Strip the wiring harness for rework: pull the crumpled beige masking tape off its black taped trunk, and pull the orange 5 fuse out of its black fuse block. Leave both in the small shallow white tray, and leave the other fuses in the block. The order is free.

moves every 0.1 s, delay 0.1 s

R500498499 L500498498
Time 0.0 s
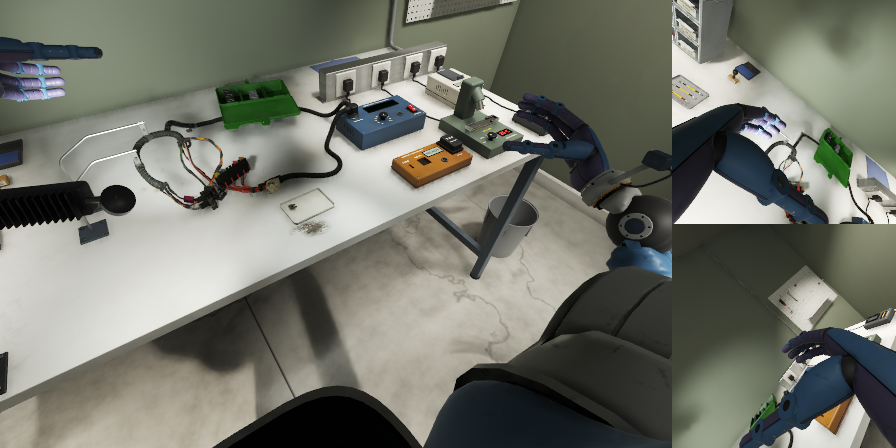C546 R581572382414486549550489586116t515473639i523611642m506611642r489611637e612665245 L401552387548534581586461466116t515527639i523389642m506389642r489389637e328572246

R500495499 L500495499e505514505
R500488498e500490500 L500488499e515532513
R500480498e501481499 L501480499e524539518
R500474499e501476500 L500473498e529534520
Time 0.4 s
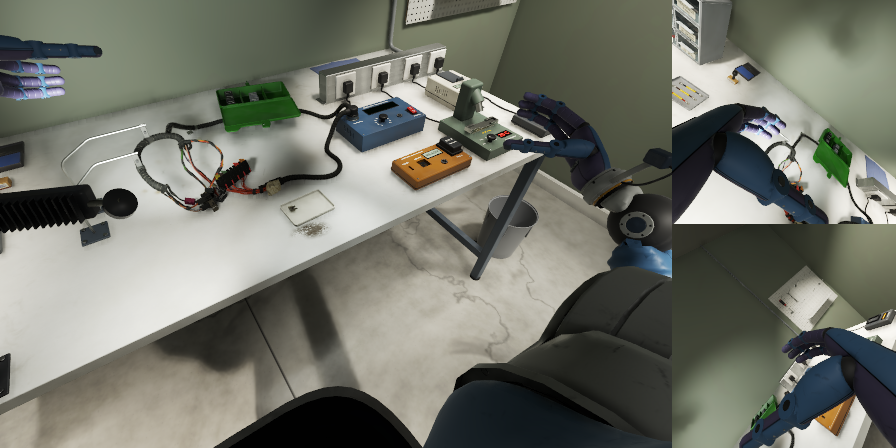C545 R581571382414486549550489586116t515473639i523611642m506611642r489611637e612666246 L401551387548535580585461466116t515527639i523389642m506389642r489388637e331581249

R500473499e502476501 L500473498e532530521
R500475498e501477500 L500476499e531524519
R499477498e500478499 L500479500e533522518
R500497499e500503503 L499498498
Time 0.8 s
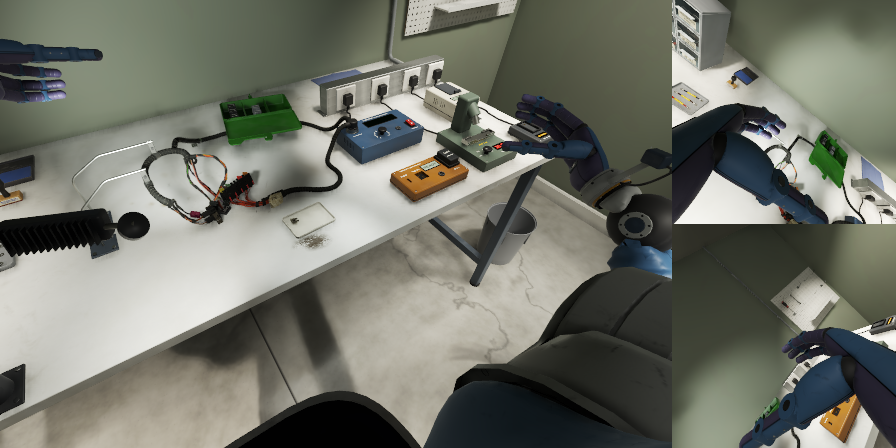C545 R580572383414487549550490586116t515473639i523611642m506611642r489611637e613665247 L400551388548535580586461466116t515527639i523389642m506389642r489388637e340598257

hold
hold
hold
R500498497
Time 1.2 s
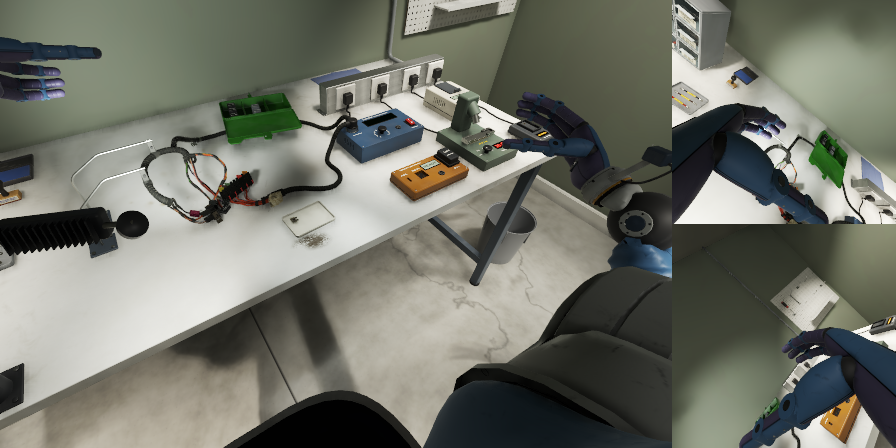C545 R580571383414486549550489586116t515473639i523611642m506611642r489611637e613665247 L400550388548535581585461466116t515527639i523389642m506389642r489388637e340597256

L500497498m500501500
Li498500500m499518499r500508501
Li495500500m499554484r499540496
Li493500500m500569457r500574466
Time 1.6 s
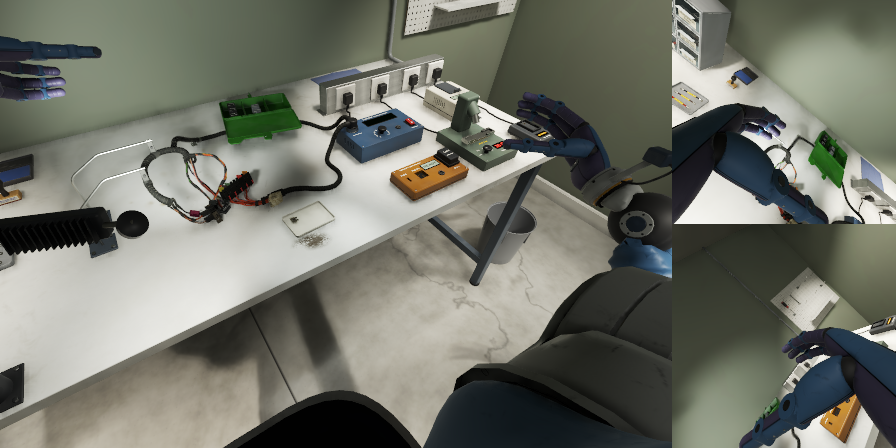C545 R580571383414486549550489586116t515473639i523611642m506611642r489611637e613665247 L400550388548535581586461466116t515527639i522389642m505400642r489393638e340597257

Li494500500m501554442r501568445
Lr502537440
Lr500509466
L499498498m500501494r501501490
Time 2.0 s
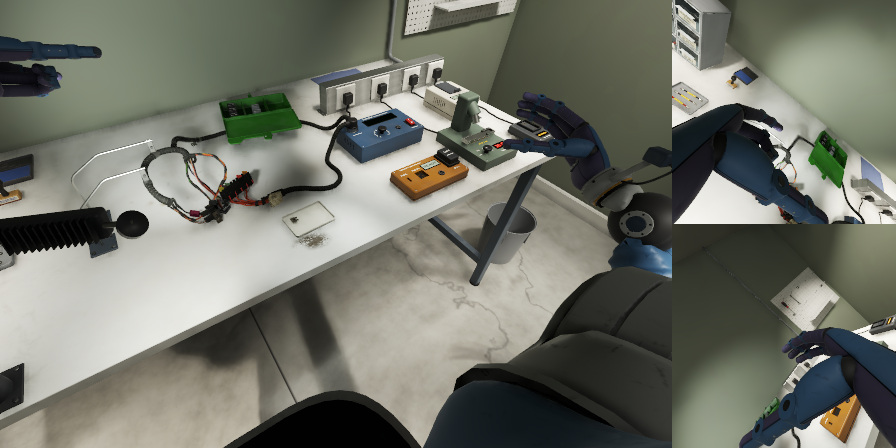C545 R580571383414486549550489586116t515473639i523611642m506611642r489611637e613665247 L400550388548535581586461466085t515527639i515389642m506466584r490469578e340597257

Lr501500496
Rm500499500 Lr501499497
Ri498500500m499485500r500492501
Ri495500500m498451486r499460496
Ri493500500m499433460r500426466
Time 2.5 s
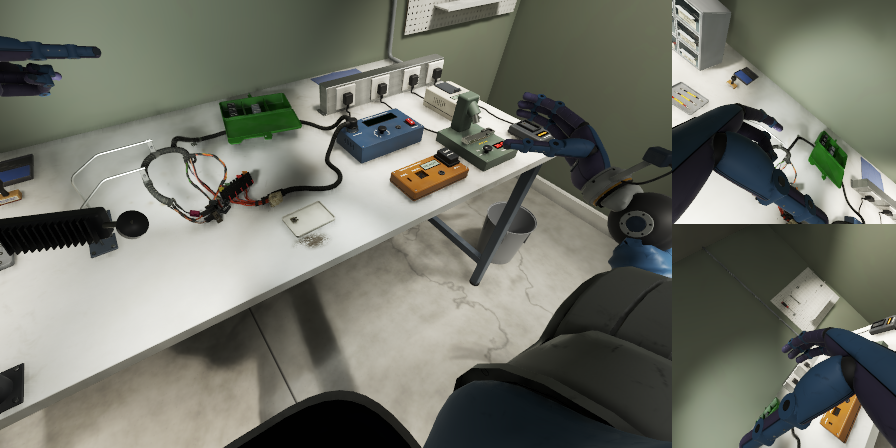C545 R580571383414486549550489586116t515473639i523611642m506607642r490610638e613665247 L400550388548535581586461466084t515527639i515389642m506466580r491468571e339597257

Ri494500500m501444447r501432445
Rm502472455r502463440
hold
Rm501498491
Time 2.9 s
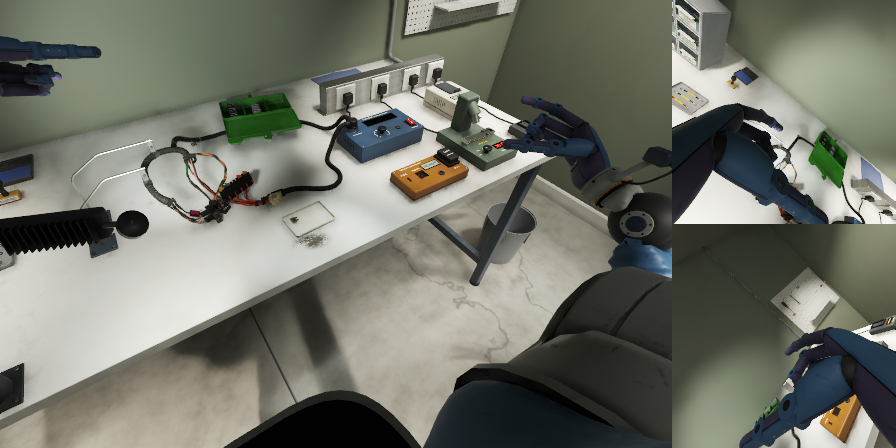C545 R580571383414486549550489586085t515473639i515611642m506536590r490531586e613665247 L400550388548535581586461466084t515527639i515389642m506466580r491468571e339597257

Rm500500496r500500496
Rm500500498 L500498498
L501497498
L502494498501501501500
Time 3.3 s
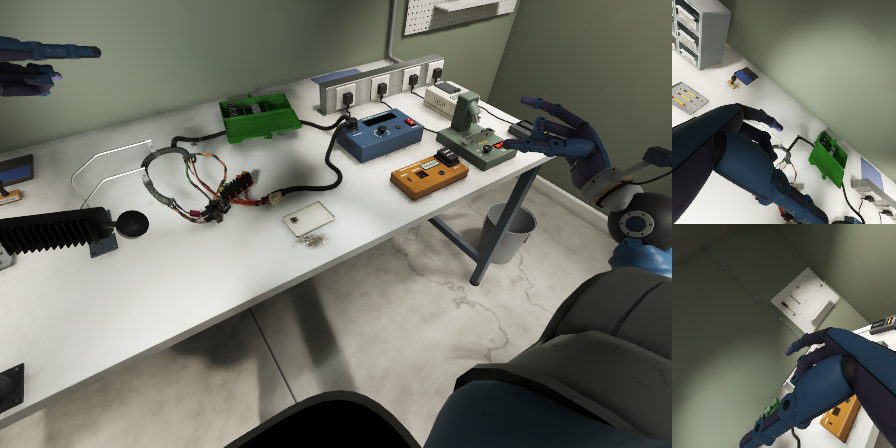C545 R580571383414486549550489586084t515473639i515611642m506534580r491531570e613665247 L400550388548535581586461466084t515527639i515389642m506466580r491468571e339597257

L504492497e498494501
L505489496502500501500e495490499
L507487495502500502500e494485500
L509484495503501503500e492481499
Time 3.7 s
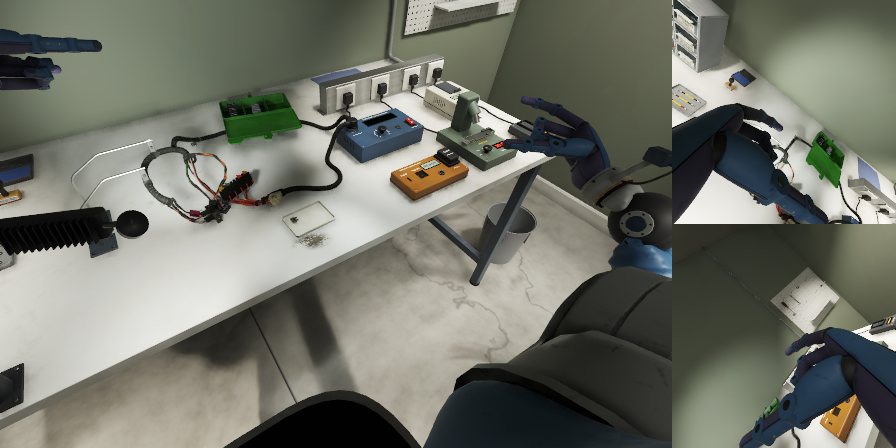C545 R580571383414486549550489586084t515473639i515611642m506534580r491531570e613665247 L402547387548534581586463465084t515527639i515389642m506466580r491468571e339595257

L510483494503502503500e491477498
L511482493503502503500e491474498
L512481492504501503500e490473496
L512480491504501503500e490470495
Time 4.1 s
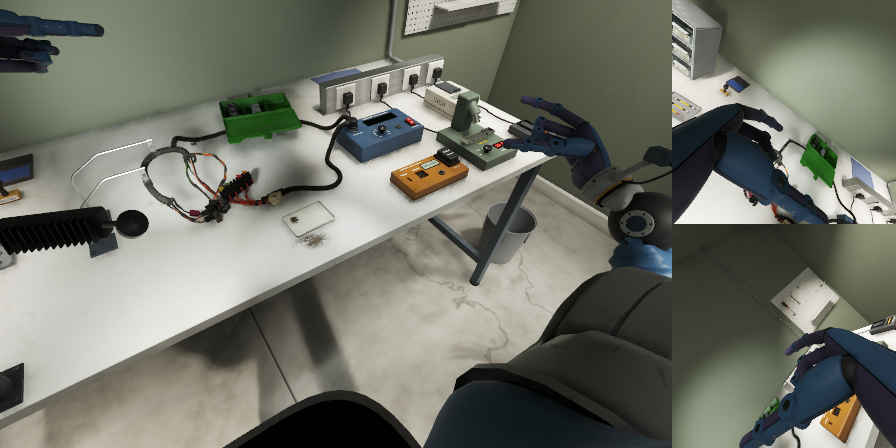C545 R580571383414486549550489586084t515473639i515611642m506534580r491531570e613665247 L407540385548532582587469461084t515527639i515389642m506466580r491468571e335585257

L513480489504502504500e490468494
L513479488504502504500e489465492
L512481487504502504500e489464489
L512481486504502504500e490461488
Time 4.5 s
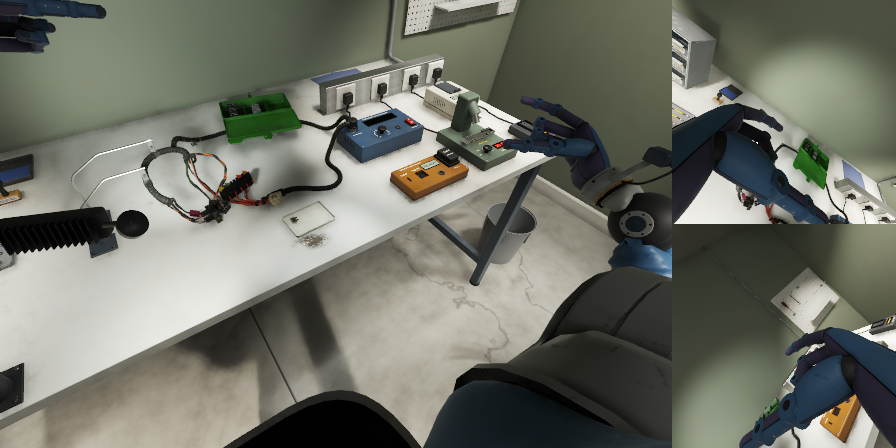C545 R580571383414486549550489586084t515473639i515611642m506534580r491531570e613665247 L412532381548530583588476458084t515527639i515389642m506466580r491468571e330571254

L511482485504502503500e491460486
L510484484503502503500e492461485
L509484483503501503500e493463485
R500498499e500502501 L507486483503501503500e494463482
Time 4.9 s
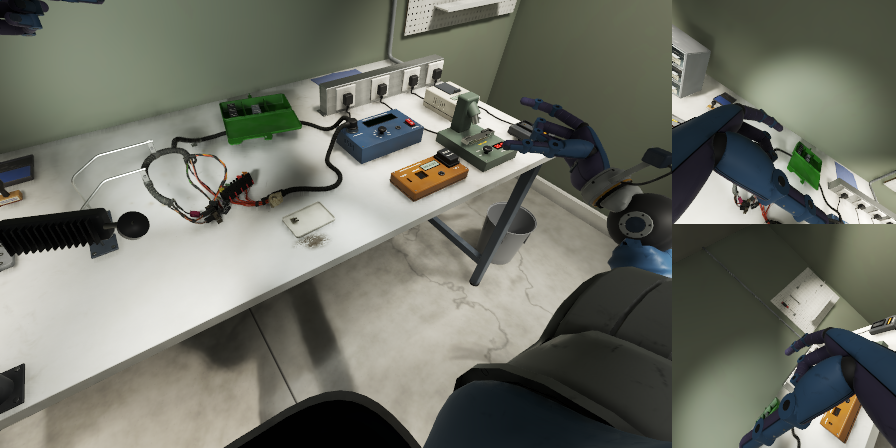C545 R580571383414486549550489586084t515473639i515611642m506534580r491531570e613665247 L416526377548528583588482455084t515527639i515389642m506466580r491468571e326555248

Re500502502 L506487483503501503500e494462479
L504487482502501502500e496463479
L503489481502501502500e496467477
L501490481502501502500e497467475
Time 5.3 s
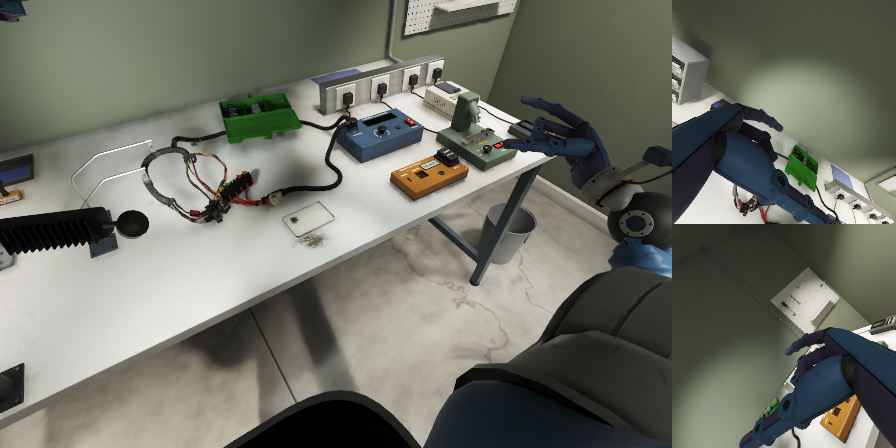C545 R580571383414486549550489586084t515473639i515611642m506534580r491531570e613665247 L419521369548526584588488453084t515527639i515389642m506466580r491468571e324538240

L501491481502501501500e498470475
L500491482502500500500e499470475
L499493482e500474476
L498493483501500500500e500477476
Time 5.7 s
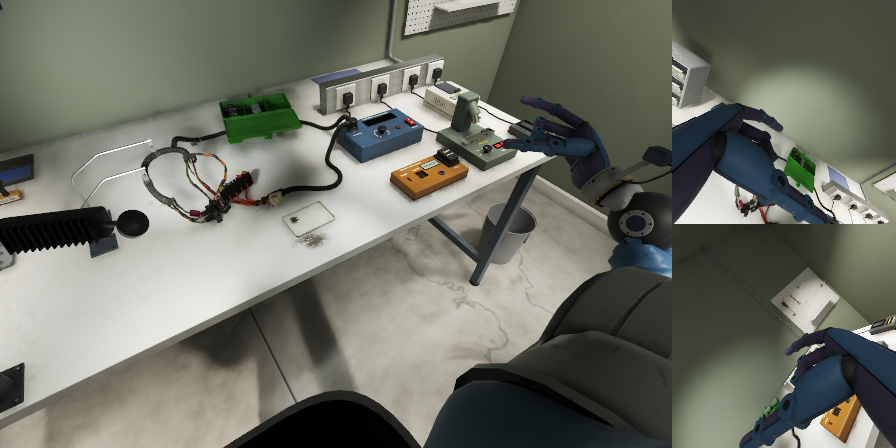C545 R580571383414486549550489586084t515473639i515611642m506534580r491531570e613665248 L420517362548524584588491453084t515527639i515389642m506466580r491468571e324525230

L497494484501500500500e501479477
L497495484501500500500e501481477
L497495485501500500500e501484479
L498496486501500499500e502487482
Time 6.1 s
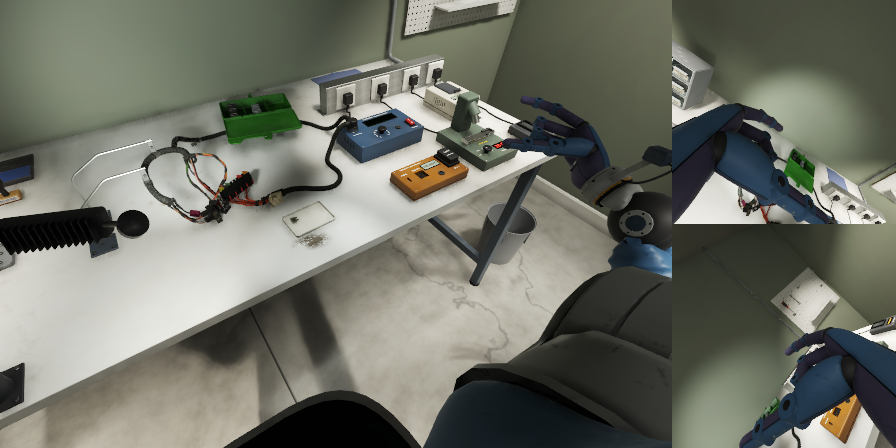C545 R580571383414486549550489586084t515473639i515611642m506534580r491531570e613665248 L418515355548522585588491453084t515527639i515389642m506466580r491468571e324515220

L498496487e502488483
L498497489e502490485
L498496491500500499500e502492488
L499497493e501494490
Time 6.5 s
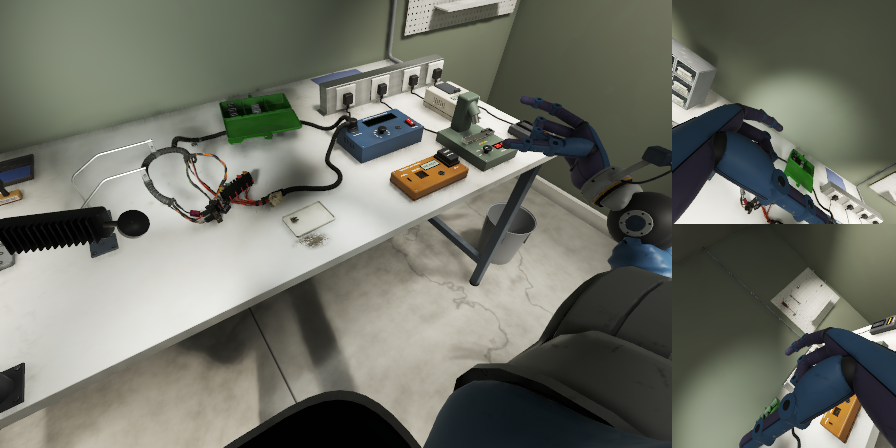C545 R580571383414486549550489586084t515473639i515611642m506534580r491531570e613665248 L417514351548521585588491453084t515527639i515389642m506466580r491468571e325510213

L499498494e502496494
L500498496501499500500e500498497
hold
L501498498500500500500
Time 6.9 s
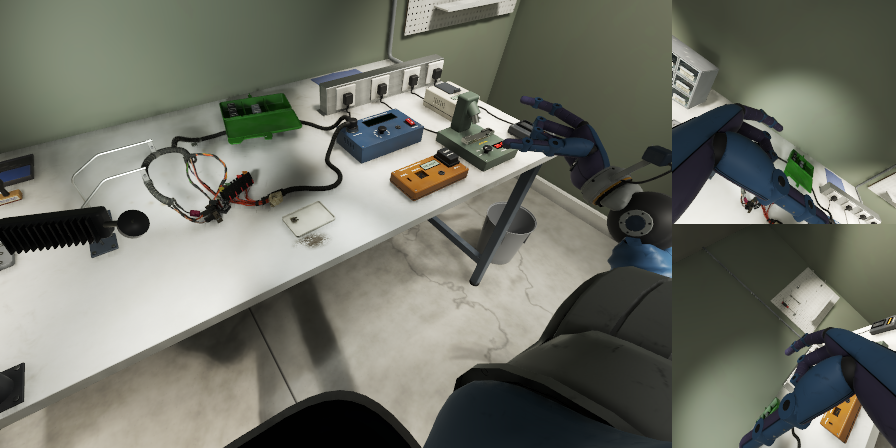C545 R580571383414486549550489586084t515473639i515611642m506534580r491531570e613665248 L417514349548520586588490453084t515527639i515389642m506466580r491468571e325508210

hold
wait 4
L501498498
L501497498
hold
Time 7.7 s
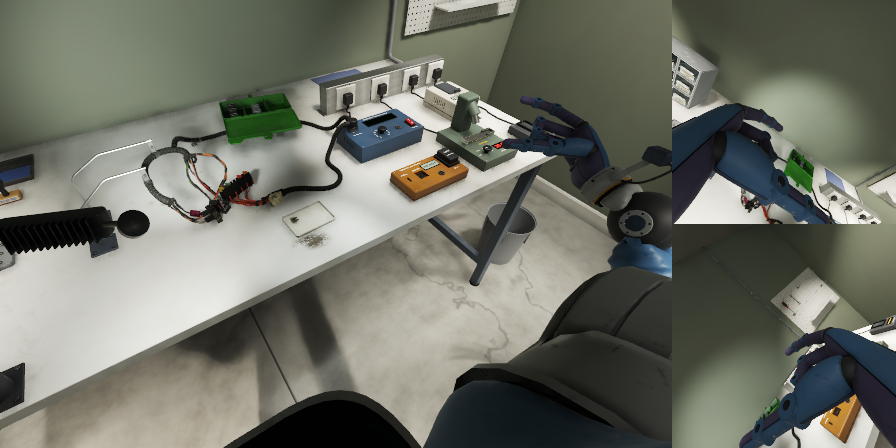C545 R580571383414486549550489586084t515473639i515611642m506534580r491531570e613665248 L417514349548520585588490453084t515527639i515389642m506466580r491468571e325508209

hold
hold
R495492501502496507500t500503501i500496500 L506502499500501500500t500497501i500504500e498508507
R490486503504492513500t500506502i500493500 L512506500500502500500t500494502i500507500e496516515
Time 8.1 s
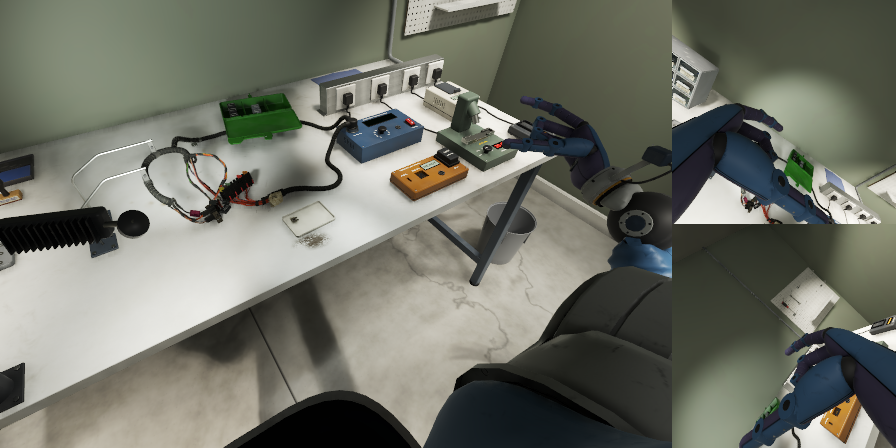C545 R580570383414485548550490586084t515473639i515611642m506534580r491531570e613665248 L417514349548520585588490453084t515527639i515389642m506466580r491468571e325508209

R488484504504491516500t500509502i500490500 L514508501499503500500t500491502i500510500e495520518
R490483504503491517500t500511502i500490500 L514508501499503500500t500489502i500510500e496521519
R492483504503491517500t500510503i500489500 L514507500500503499500t500490503i500511500e496522518
R494484503503492517500t500511501i500489500 L515508499500503499500t500489501i500511500e497523519
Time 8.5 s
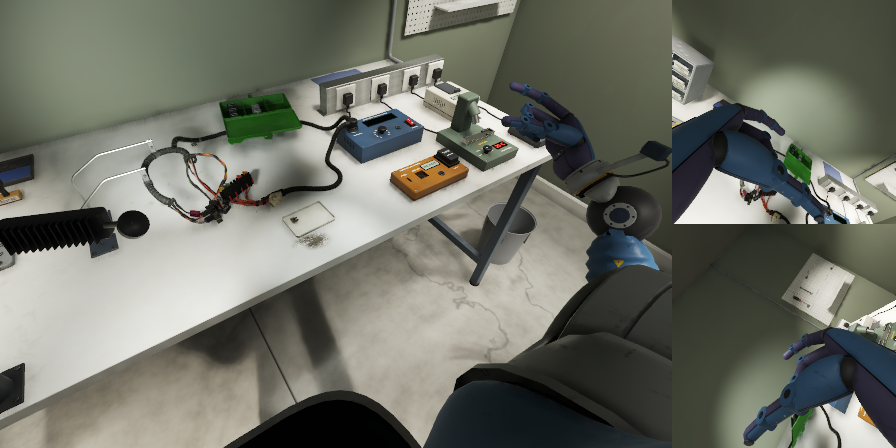C545 R575563385414462535540496592068t515483641i515599642m506534580r491531570e607669255 L423518349551521583586489450068t515517641i515401642m506466580r491468571e323515216

R495485503502492517500t500512500i500489500 L515507499500503500500t500488500i500511500e497523519
R497485504502492517500t500511499i500490500 L514507500500503500500t500489499i500511500e498524519
R498486506502492517500i500490500 L514507500500503500500i500511500e499525520
R499487506501492517500i500489500 L514508500499503499500i500511500e499527520
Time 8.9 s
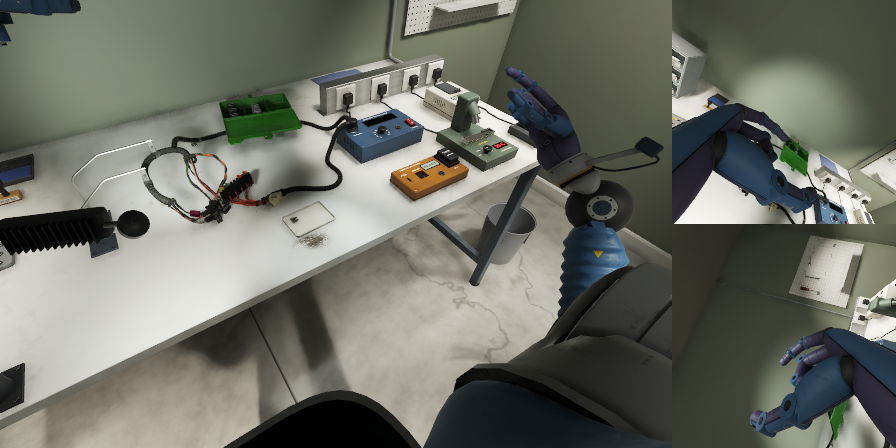C545 R574555386423441524529501596047t515498643i515585642m506534580r491531570e599673264 L429521350555521581584489446047t515502643i515415642m506466580r491468571e322524224

R499487506501491517500t500503498i500495500e486504516 L514506500500503499500t500497498i500511500e500525519
R501489507500492517500t500505498i500495500e501500509 L514508500500503500500t500495498i500510500e501527519
R502490508499492517500t500505500e501500509 L514507500500503500500t500495500i500505500e502528520
R502491509499492517500t500505501e490502513 L514507500500503500500t500493501i500504500e503529520
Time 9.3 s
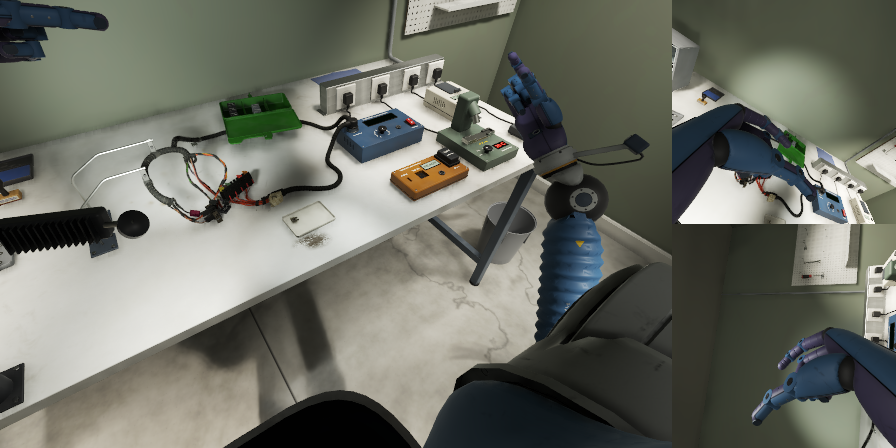C545 R574551389436425516517506598041t515500643i515577642m506534580r491531570e594675270 L435525350558522578581488443039t515500643i515427642m506466580r491468571e323535232

R502492511499492517500t500505501 L514508500500503499500t500491501e505528520
R502494512498492517500t499505501 L513508500499503499500t499489501e505530520
R502495513497493517500t499500500 L514507500499503500500t499497500i500504499m501500499r500500499
R503496513497493517500t499503500i500495499m500500498r500501499 L514507500500503500500t499500500i500499500m501500501r500501500
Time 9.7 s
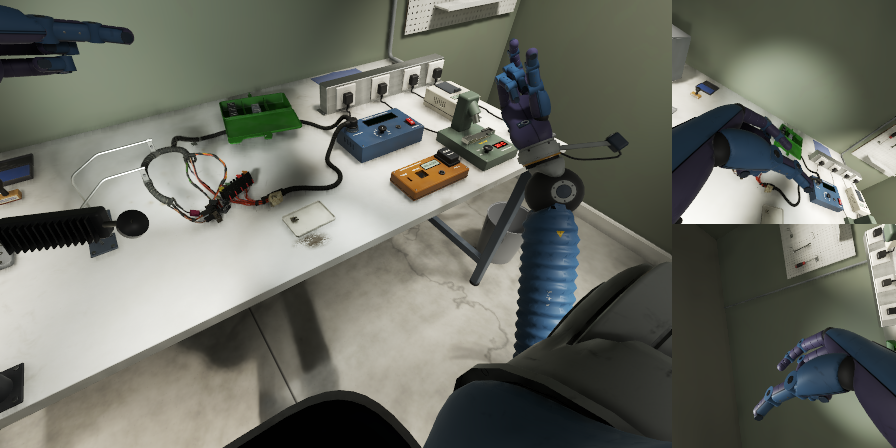C545 R577547394458410511501511599035t515505644i515575642m506535580r491531570e589676276 L441529350562523575579486440027t516490644i515431642m506465580r491468571e324546241

R503497514497492517500t499500500i500499500m500499500r501500500 L515506499500503499500t499498500i500499500
R503499516496492517500 L514507499500503499500i500501500m500501500r501500500
R501500517495492517500t500502500m500499501r500500501 L513508500500503500500t499495501i500504500m500501497r500499497e506516513
R500501518495492516500t500503500i500501500e525491504 L514508501499503500500t499498500i500499500m500501500r500499500e507524517
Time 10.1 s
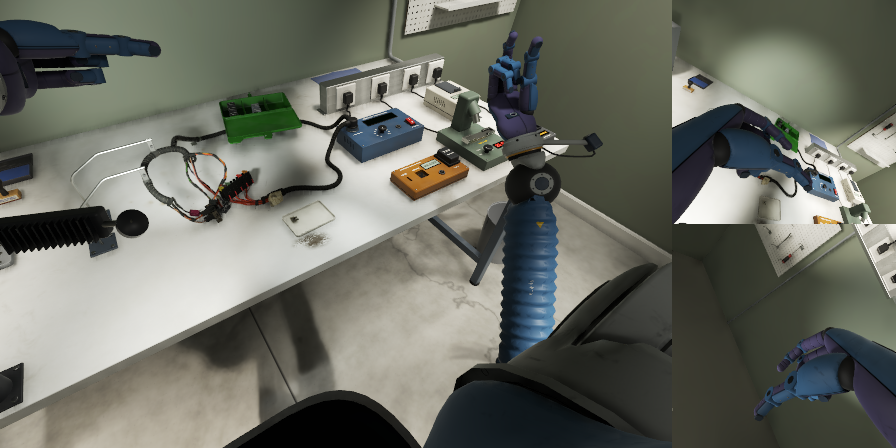C545 R579546401481403512486515598034t515505644i515574642m506535580r492531570e586676281 L447532351565522572576486436026t516489644i515432642m506465580r492469570e326550246

R500503519495492516500i500501500e555481502 L514507501t499498500i500499500e507521516
R499506520494492516500e570474503 L514508500500502500500i500497500
R498507521493492516500e561472508 L514507499500503500500t499498500m500501501
R496507521493492515500e541477512 L514507499499503499500
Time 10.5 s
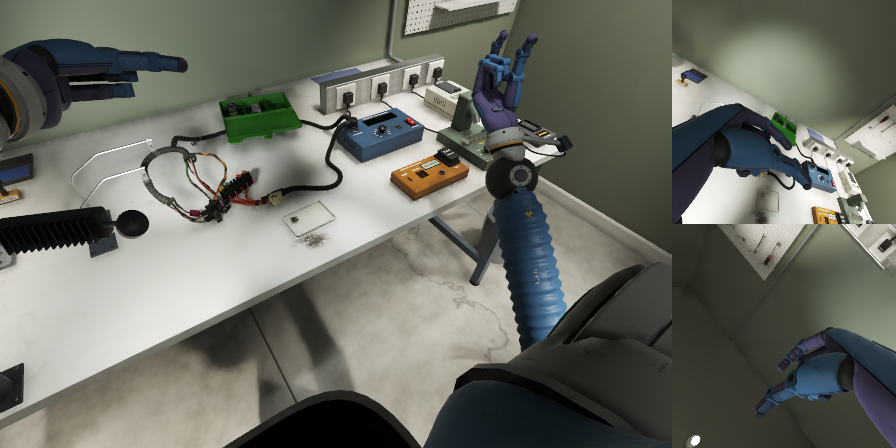C545 R580548411502402519471518594033t515507644i515575642m506535580r491532571e605669283 L453536351568523570573485434025t516488644i515432642m506464580r491468570e329558253

R493510522491492515500e526483515 L512508500499503499500
R491511523491492515500e518487517 L512508500500503500500
R490511523491492515500 L512507500500503500500
R490510521492492513500 L513506499e508518514
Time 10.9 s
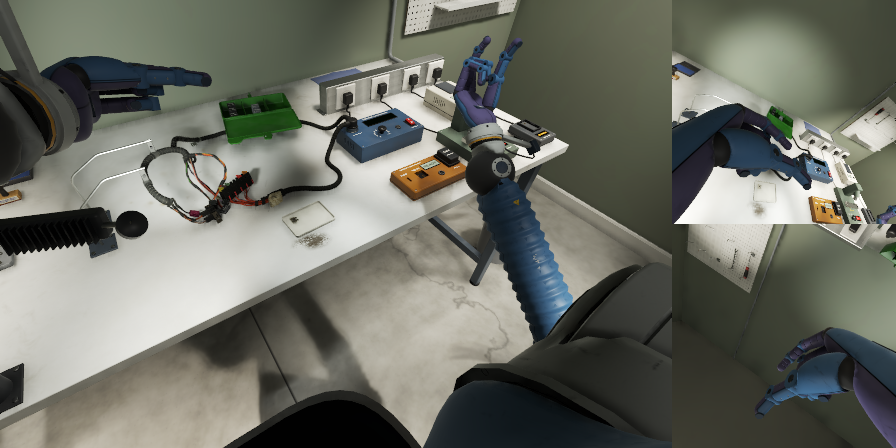C545 R578554422521408532456520587033t515507644i515575642m506535580r491532571e617662289 L459541352571523567570484431025t516488644i515431642m506464580r491468570e330561257

R494507512494495508500 L508504499500502500500e507518509
R498501503 L502500499500501500500e503509503
R499497498 Le499501499
L500498497
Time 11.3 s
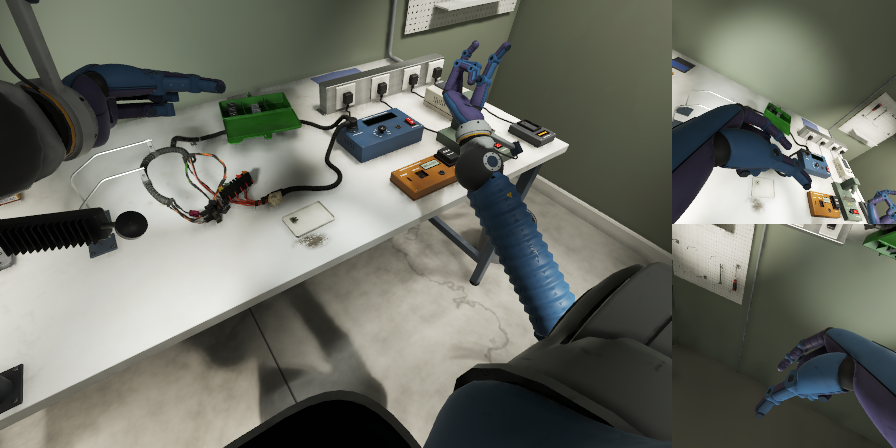C545 R576557427528413540449522583033t515507644i515575642m506535580r491532571e620659293 L462542352572524565569484429025t516488644i515431642m506464580r491468570e333565260

hold
hold
R500497498
R500495497
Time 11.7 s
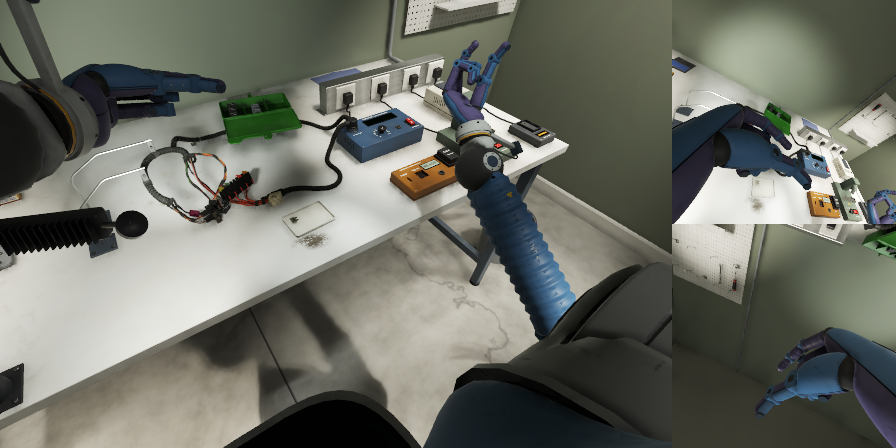C545 R576557427528413540449522583033t515507644i515575642m506535580r491532571e621659294 L462542352572524565569484429025t516488644i515431642m506464580r491468570e333565260

hold
hold
R499498498
hold
Le501506501
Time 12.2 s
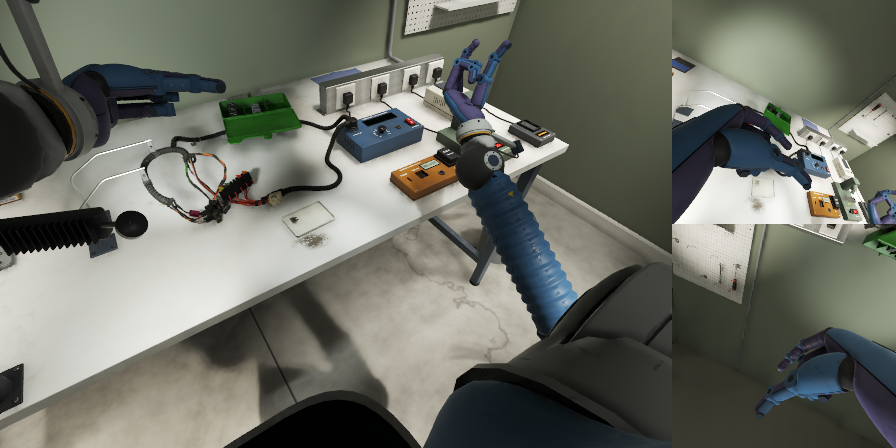C545 R576556427528413540449522583033t515507644i515575642m506535580r491532571e622658294 L462542352572524565569484429025t516488644i515431642m506464580r491468570e333565260

Le504520504
Le510535508
Le515544511
Le517545511
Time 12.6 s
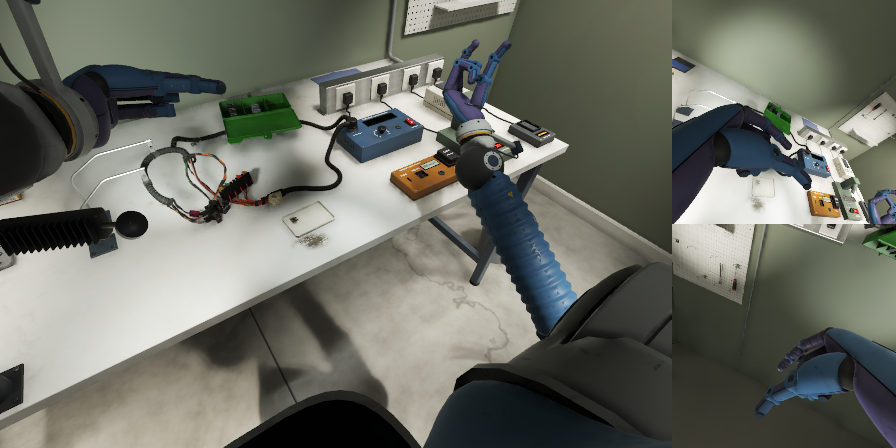C545 R576557427528413540449522583033t515507644i515575642m506535580r491532571e621658294 L462543352572524565569484429025t516488644i515431642m506464580r491468570e335573262

Le519545511
Le521543511
Le523543510
Le525543510
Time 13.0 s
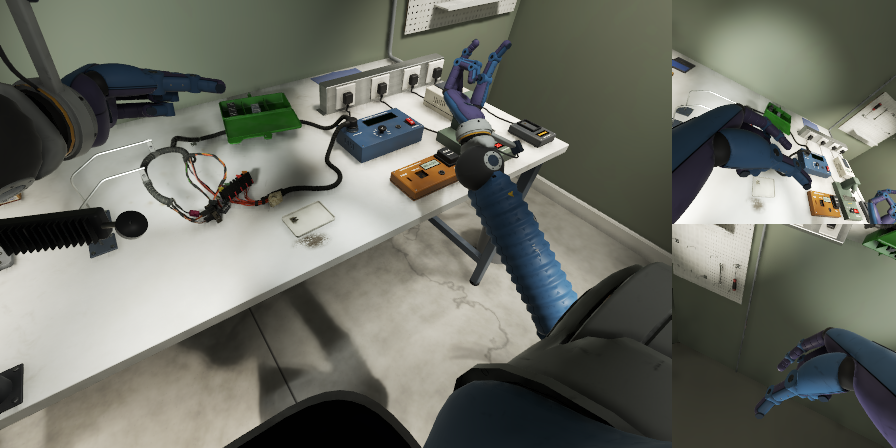C545 R576557427528413540449522583033t515507644i515575642m506535580r491532571e622658294 L462542352572524565569484429025t516488644i515431642m506464580r491468570e342590266

Le529543511
Le531542511
Le533540511
Le535539510
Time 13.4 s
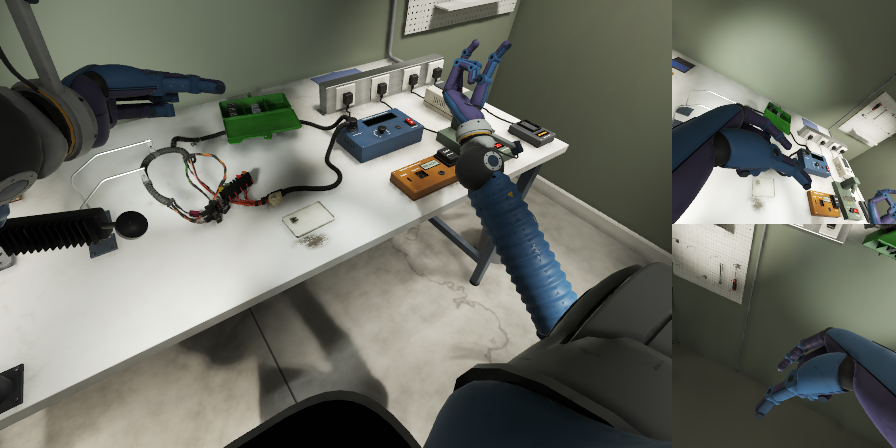C545 R576557427528413540449522583033t515507644i515575642m506535580r491532571e621658294 L462542352572524565569484429025t516488644i515431642m506464580r491468570e354608271

L499499498e537538510
Le539536510
Le542534510
Le540529509
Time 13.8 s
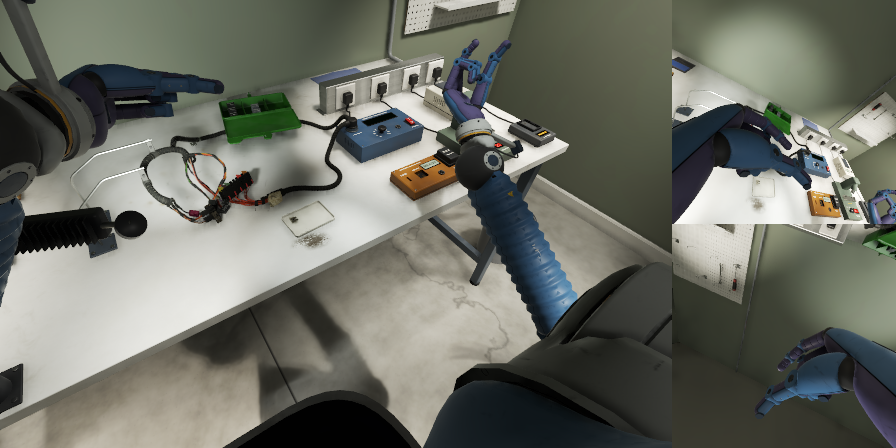C545 R576557426528413540449522583033t515507644i515575642m506535580r491532571e621658294 L462542352572524565569484429025t516488644i515431642m506464580r491468570e369623275

hold
hold
hold
R496501504498498504500 L516512498498503499500e487493496
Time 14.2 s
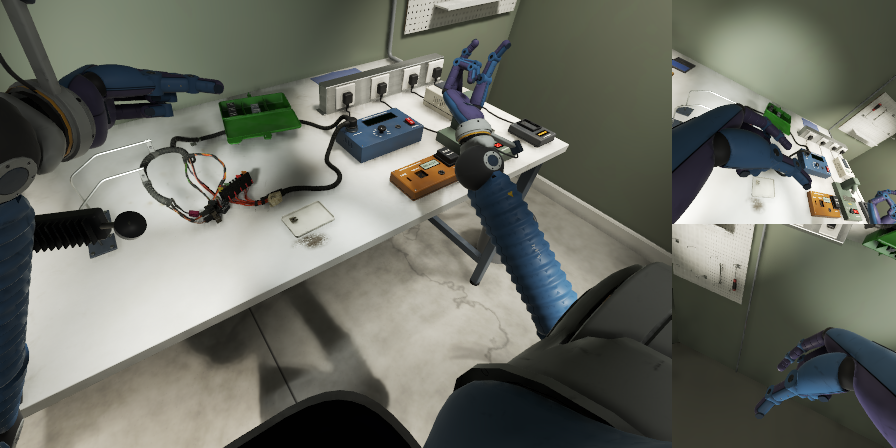C545 R576557426528413540449522583033t515507644i515575642m506535580r491532571e621658294 L462542352572524565569484429025t516488644i515431642m506464580r491468570e379630278

R494505510495496509500 L534526497496507499500e477485493
R492507513494496510500 L541532496495508500500e489494496
R491507513493496510500 L541531495495509500500e509508499
R491508513493495510500 L543530493495509500500e508505501
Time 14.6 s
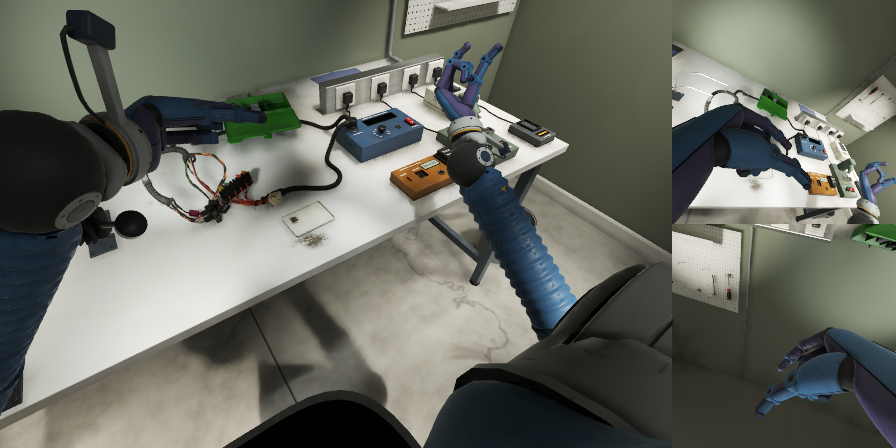C545 R573560432536419547442521579033t515507644i515575642m506535580r491532571e621657297 L476553351578527557562479424025t516488644i515431642m506464580r491468570e374627276

R490510513492495509500 L543529491495509500500e500498502
R489510512492496509500 L541529489496510500500e505503502
R487511512492496509500 L541529488496510499500e515514500
R487512512491495508500 L540530488496510499500
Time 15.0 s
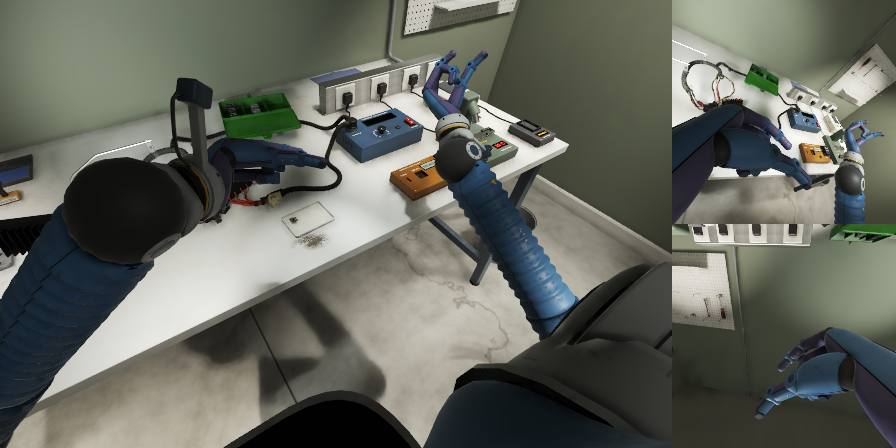C545 R569566438543431558434521573033t515507644i515575642m506535580r491532571e621655303 L494567347585530544551474418025t516488644i515431642m506464580r491468570e376629276

R486512512491495508500 L539530488496510500500
R485514511491495508500 L538534487496510500500
R484514511491495508500 L535536489496509500500e514517492
R483514510490495507500 L532538491497509501500e511515491
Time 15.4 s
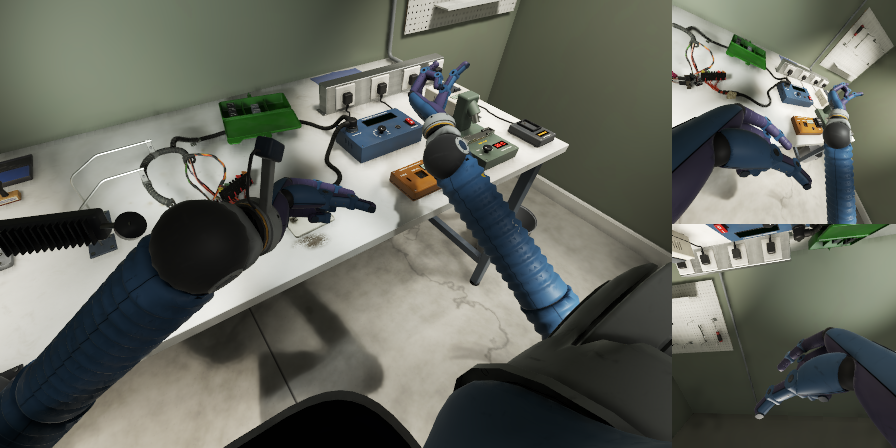C545 R564572444546443569428522566033t515507644i515575642m506535580r491532571e621653308 L510580342590531531541469414025t516488644i515431642m506464580r491468570e385638275

R482514510490495507500 L531540494497510501500e510515490
R482516509490495506500 L530543498497509501500e510514490
R482516508490495506500 L527543502497508501500e509512492
R480516507490495506500 L522542511499507502500e506508494
